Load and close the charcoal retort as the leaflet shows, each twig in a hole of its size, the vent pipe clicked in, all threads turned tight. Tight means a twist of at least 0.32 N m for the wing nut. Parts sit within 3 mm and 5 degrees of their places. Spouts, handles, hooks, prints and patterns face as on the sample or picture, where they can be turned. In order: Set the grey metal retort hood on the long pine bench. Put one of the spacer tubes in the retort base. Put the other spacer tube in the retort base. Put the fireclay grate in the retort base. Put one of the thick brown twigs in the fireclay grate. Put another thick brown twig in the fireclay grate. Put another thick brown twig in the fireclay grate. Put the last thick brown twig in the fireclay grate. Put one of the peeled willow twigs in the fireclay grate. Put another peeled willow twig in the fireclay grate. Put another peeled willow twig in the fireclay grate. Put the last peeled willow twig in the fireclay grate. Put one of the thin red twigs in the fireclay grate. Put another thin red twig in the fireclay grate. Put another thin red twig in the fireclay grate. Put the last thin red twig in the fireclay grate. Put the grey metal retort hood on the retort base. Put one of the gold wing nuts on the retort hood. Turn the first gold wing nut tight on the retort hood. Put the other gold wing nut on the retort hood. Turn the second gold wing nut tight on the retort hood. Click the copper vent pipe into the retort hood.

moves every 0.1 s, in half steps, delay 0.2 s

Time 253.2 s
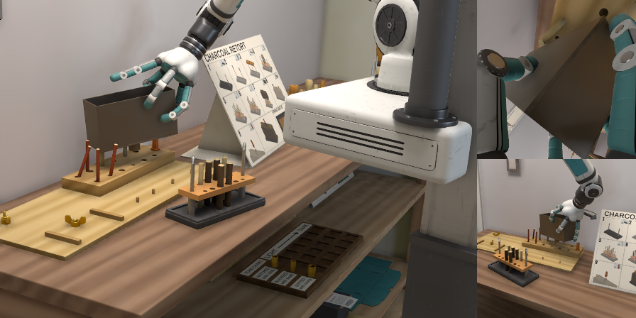C517 R454604685447577464556500417073t500453646i589471645m526533646r473534646l402468641e532495639

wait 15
Rm501474492r496473491
hold
hold
R502490499
hold
hold
hold
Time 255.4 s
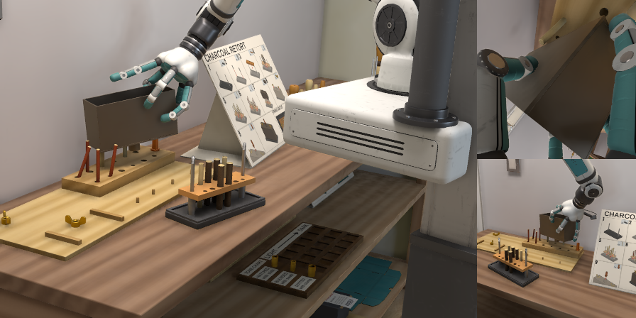C517 R454604685447577464556500417073t500453646i589471645m526533646r473534646l402468641e532495638

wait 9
R504490500
hold
hold
hold
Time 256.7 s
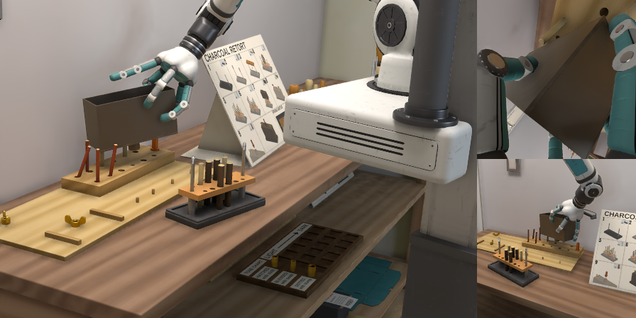C517 R454604685447577464556500417073t500453646i589471645m526533646r473534646l402468641e532495638

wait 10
R502490499
hold
hold
hold
hold
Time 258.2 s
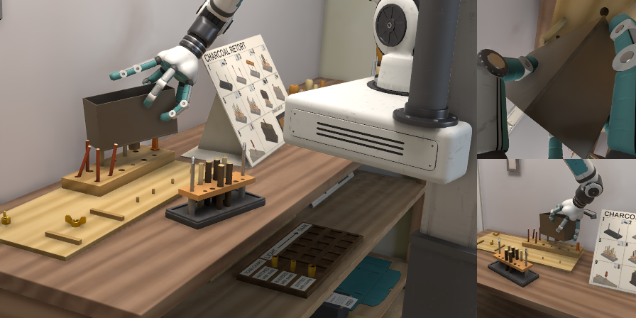C517 R454604685447577464556500417073t500453646i589471645m526533646r473534646l402468641e532494638

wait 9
R504490500r497473491
hold
hold
hold
hold
hold
hold
hold
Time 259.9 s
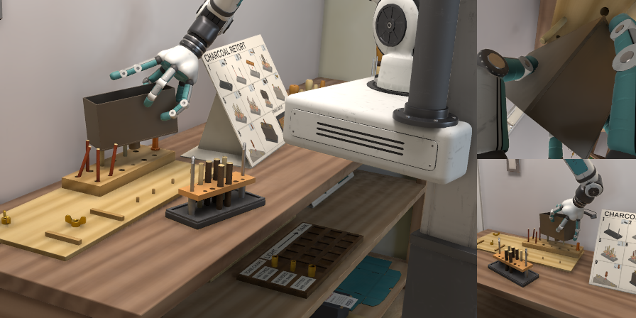C517 R454603685447577464556500417073t500453646i589471645m526533646r473534646l402468641e532494638

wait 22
R502490499
hold
hold
hold
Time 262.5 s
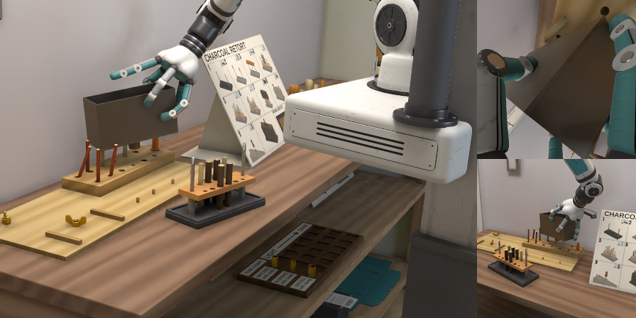C517 R454603685447577464556500417073t500453646i589471645m526533646r473534646l402468641e532494638

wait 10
R504490500
hold
hold
hold
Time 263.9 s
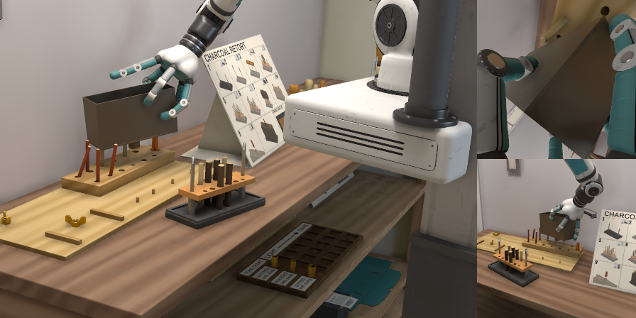C517 R454603685447577464556500417073t500453646i589471645m526533646r473534646l402468641e532494638

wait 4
Rt500537484m502474492r498472491
hold
hold
hold
R502490499
hold
hold
hold
